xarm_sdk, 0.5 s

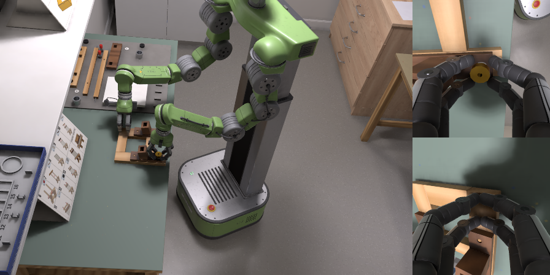R 540 -100 33, 18 36 -91, -40 -82 -41, 0, tips 18 -8 145, 18 5 144, -18 5 144, -18 -7 146. L 457 104 51, 8 -4 -100, -85 53 -9, 17, tips 18 17 146, 18 -17 147, -18 -17 147, -18 17 147. Base. Camera 945 1208 1579, -36 -55 -76, -89 44 10
right.set_servo_cartesian([539.6, -100.1, 32.7, -156.0, -0.1, -26.2])
right.set_gripper_position(0)
right.move_thumb(18.2, -8.2, 145.3)
right.move_index(18.4, 4.6, 144.5)
right.move_middle(-18.4, 5.4, 144.1)
right.move_ring(-18.4, -7.4, 145.7)
left.set_servo_cartesian([457.0, 104.2, 51.4, -175.1, 0.6, -121.8])
left.set_gripper_position(118)
left.move_thumb(18.2, 16.5, 146.4)
left.move_index(18.4, -16.9, 146.6)
left.move_middle(-18.4, -16.5, 146.9)
left.move_ring(-18.4, 16.8, 146.9)
base.move(0.0, 0.0, 0.0)

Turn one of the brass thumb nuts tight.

right.set_servo_cartesian([539.1, -100.0, 29.7, -156.0, 0.2, -26.3])
right.set_gripper_position(3)
right.move_thumb(18.2, -6.5, 144.5)
right.move_index(18.4, 6.3, 144.6)
right.move_middle(-18.4, 5.4, 145.1)
right.move_ring(-18.4, -4.1, 144.4)
left.set_servo_cartesian([457.8, 103.0, 51.4, -177.4, -4.4, -59.2])
left.set_gripper_position(52)
left.move_thumb(18.2, 11.5, 146.4)
left.move_index(18.4, -11.9, 146.6)
left.move_middle(-18.4, -10.5, 146.9)
left.move_ring(-18.4, 10.9, 146.9)
base.move(-0.3, 0.0, 0.0)
